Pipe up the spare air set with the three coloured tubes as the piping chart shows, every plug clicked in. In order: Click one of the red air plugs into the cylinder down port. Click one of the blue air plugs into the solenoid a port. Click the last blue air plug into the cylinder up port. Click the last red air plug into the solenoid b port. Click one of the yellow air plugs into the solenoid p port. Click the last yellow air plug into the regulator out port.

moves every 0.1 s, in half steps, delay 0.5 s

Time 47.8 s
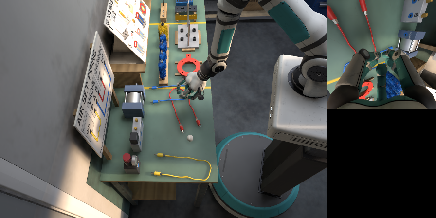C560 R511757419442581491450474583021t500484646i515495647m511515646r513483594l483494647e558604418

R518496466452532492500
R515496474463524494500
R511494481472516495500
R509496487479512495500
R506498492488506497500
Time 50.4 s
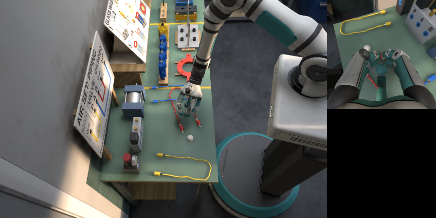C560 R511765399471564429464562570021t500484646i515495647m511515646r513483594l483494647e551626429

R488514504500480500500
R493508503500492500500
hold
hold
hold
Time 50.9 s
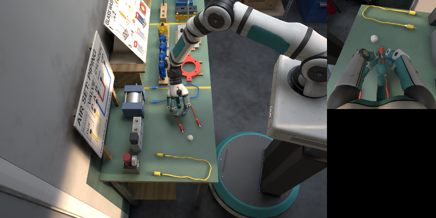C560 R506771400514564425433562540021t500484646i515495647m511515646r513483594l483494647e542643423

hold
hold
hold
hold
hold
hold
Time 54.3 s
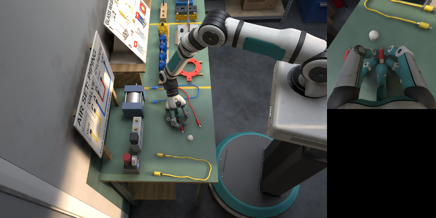C560 R507784393521564426429562534028t500475646i523492647m512517646r513483594l481494647e539654419

Rm499501501l497502500
Rm499502501
Rl497502501
Rm493494500l508504500
hold
Rl507503500
Rl504502499
hold
Rm498500499l502502499
hold
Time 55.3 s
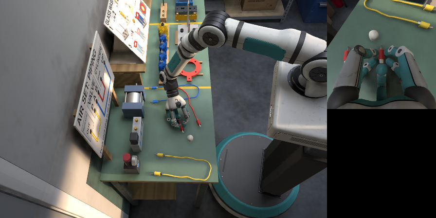C560 R507785393521564426429562534027t500475646i523492647m511515648r513483594l481494646e539655419

hold
Rm498500500
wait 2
R503486499
R503472499500502500500
R502466501500510500500m498498499
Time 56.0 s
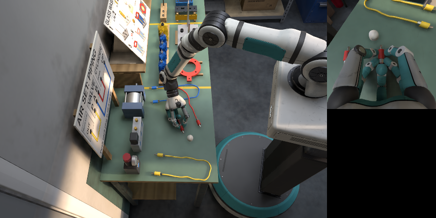C560 R507785393521564426429562534023t500475646i523492647m508511648r513483594l487497647e539655419

R502466501500522500500m497497499
R502466501498534499500l503501499
R501466503498544499500m496497499
R498468503500550500500l504502499
R495470504500550500500
R492474502499550502500
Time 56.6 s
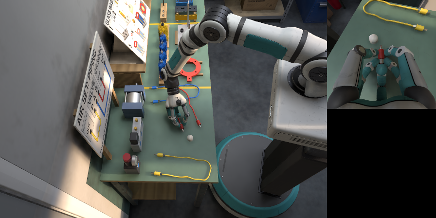C560 R507779393517565425431562538024t500475646i523492647m507512649r513483594l486497647e539650419

R489478502499550502500
R488482504500550500500
R486486503500550500500
R485488504500550500500
R483492503500550500500
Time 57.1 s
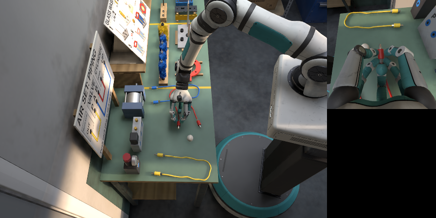C560 R504771394484564425453562563023t500475646i523492647m506511650r513483594l486498648e544636423

R482492505500550500500
R482494505500550500500
R481494507502552501500
R482494509502552501500
R481496511499550502500
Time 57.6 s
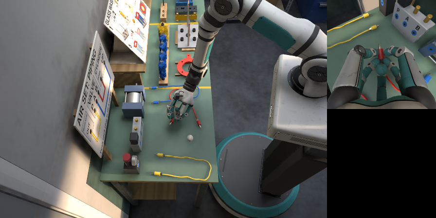C560 R499768395452564441488562577023t500475646i523492647m507512650r513483594l487498648e547628423

R479498513499550502500
R477498516502550501500
R476498518502548501500
R472500524500538500500
R466504530500526500500
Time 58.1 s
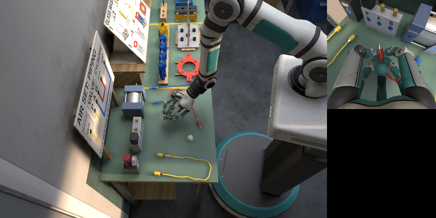C560 R493766398430565470525562574023t500475646i523492647m507512650r513483594l487498648e544624415

R456518533502514501500
R452532533
R462534520
R480526508
R494512501
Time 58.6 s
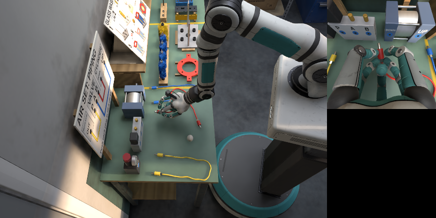C560 R486767404424565499552562559023t500475646i523492647m507511650r513483594l487498648e540624404

R500502500
hold
hold
hold
hold
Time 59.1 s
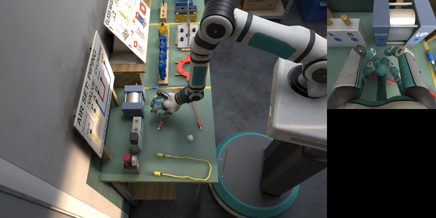C560 R476775410424564503554562557021t500475646i523492647m503509648r513483594l490499646e537633405

hold
Rm507505501l492495501
hold
Rm507506501
Rm506507500l495498500
hold
Rm502502498
hold
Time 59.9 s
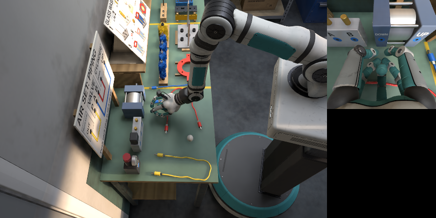C560 R476775410424564503554562557021t500475646i523492647m504509648r513483594l489498646e537633405

hold
hold
R508496498500488500500
R514496497500474500500
R518496498499460502500
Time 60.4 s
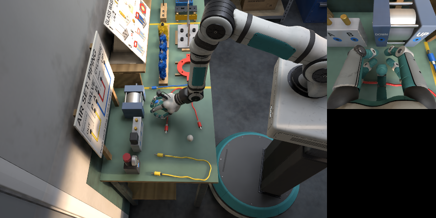C560 R476775410424564503554562557029t500475646i523492647m512517648r513483594l481494647e537633405

R518498495497448501500
R518498495498442499500
R517496497500440500500
R517496497500440500500
R517496497500438500500
R514496497497438501500
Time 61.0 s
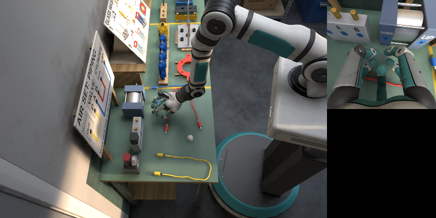C560 R478774408424564489543562566028t500475646i523492647m512517647r513483594l481494647e539633411

R514498497498440499500
R515498496500440500500
R516498494500440500500
R517496492498444499500
R516496491498450499500
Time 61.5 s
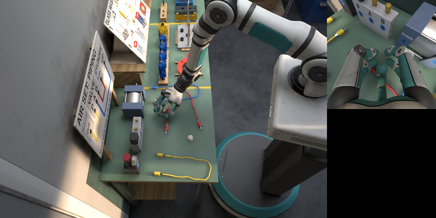C560 R483774406441564451502562579028t500475646i523492647m512517647r513483594l481494647e544635423

R516496491500464500500
R514498493501480498500
R511498495500492500500
R504498498
R502498501500500500500
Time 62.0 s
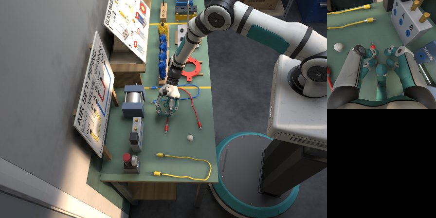C560 R487774404476564427460562568028t500475646i523492647m512517647r513483594l481494647e544643426

hold
hold
R501498498
hold
hold
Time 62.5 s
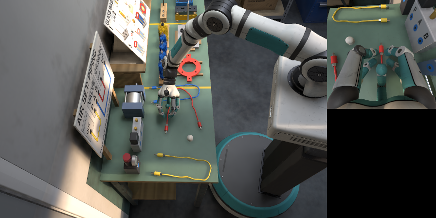C560 R490774402489564424449562559028t500475646i523492647m512517647r513483594l481494647e543646424

hold
R501506491
R500518478500502500500
R500530468500504500500
R499536466500506500500
R498532474
R500526483
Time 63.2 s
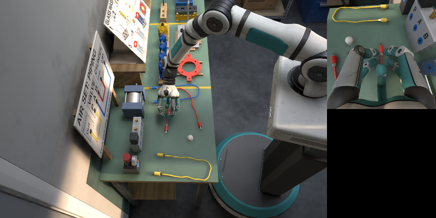C560 R490774402489564424449562559028t500475646i523492647m512517647r513483594l481494647e542646424

R499518490
R503512492
R502504497
hold
hold
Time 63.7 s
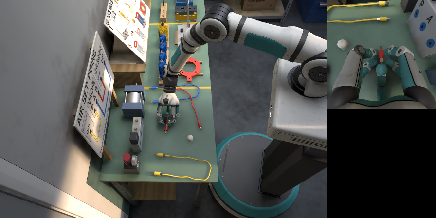C560 R490781395488564424451563561028t500475646i523492647m512517647r513483594l481494647e540651421

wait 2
Rm495493500l508503500
hold
Rm495493500l508503500
Rm495493499l508503499
Rm494494499l508503499
Rl508503499
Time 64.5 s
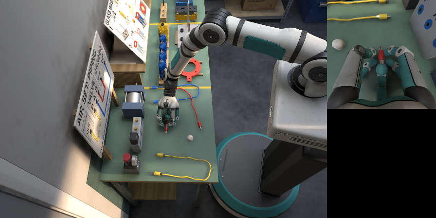C560 R489785393487564424451562561028t500475646i523492647m512517647r513483594l481494647e539654420

Rm492494498l510504497
Rm491493496l510505495
hold
Rl508505496
hold
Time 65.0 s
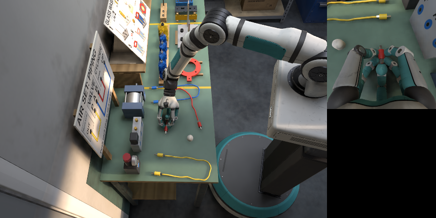C560 R489785393487564424451562561024t500475646i523492647m509510649r513483594l487495649e539654420

hold
R503488499
R503474499500502500500
R502468501502510501500
R504470501500520500500
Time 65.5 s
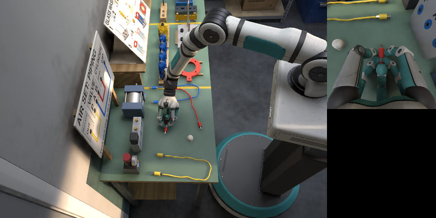C560 R489785393487564424451562561022t500475646i523492647m508509650r513483594l489495650e539654420

R504470501499532502500
R503468499499542502500
R504470501500546500500
R507474500500548500500
R506476502500548500500
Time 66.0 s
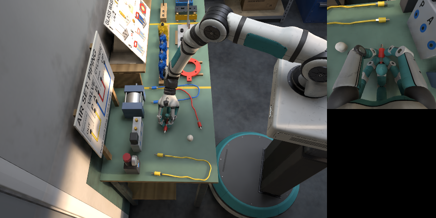C560 R489780393485564425453562563022t500475646i523492647m507509650r513483594l489495650e540649420

R504476501500548500500
R503478502500550500500
R503478502499550502500
R502482508499548502500
R500486514502548501500
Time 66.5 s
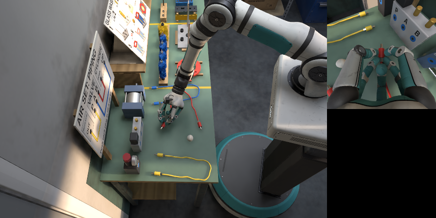C560 R489773393457564436480562576022t500475646i523492647m507509650r513483594l489496650e543635420

R496490517502550501500
R492492516500550500500
R489496519500548500500
R487498523502546501500
R481500528502536501500
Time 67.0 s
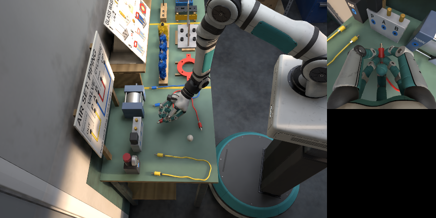C560 R489768395434564461516563576022t500475646i523492647m507509650r513483594l489496650e543626414

R476506532500524500500
R465520537500512500500
R459532535
R468532522
R481524507
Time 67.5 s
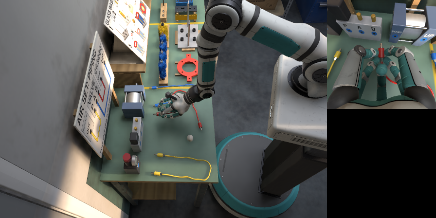C560 R486766401423564494547562562022t500475646i523492647m507509650r513483594l489496650e540624403

R493512500
hold
hold
hold
hold
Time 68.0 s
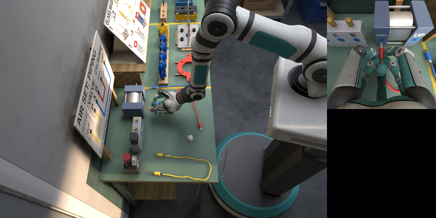C560 R477773410423564503554562557022t500475646i523492647m507509650r513483594l489496650e538631404

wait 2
R496498502499500494500
R491498503499500487500
R491496503500500486500
R492494502501502488500
R492496502
R492498502499500497500
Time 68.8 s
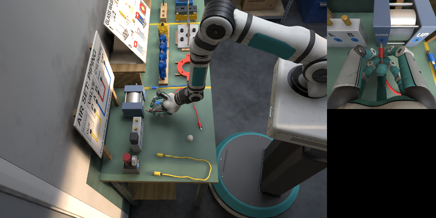C560 R476774409423564503554562557022t500475646i523492647m507509650r513483594l489496650e537633404

R492498502
R492496502
R494494501
R494494501
R496494502
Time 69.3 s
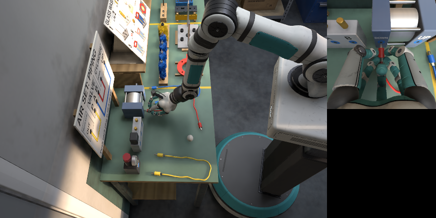C560 R473774410430571503560556557022t500475646i523492647m507509650r513483594l489496650e538630403

hold
hold
hold
hold
Rt500508500i492503500
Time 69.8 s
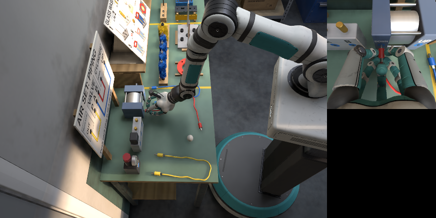C560 R471774410431572503561556557022t500475646i523492647m507510650r513483594l488497650e538630402

hold
hold
Rt500503500
hold
hold
hold
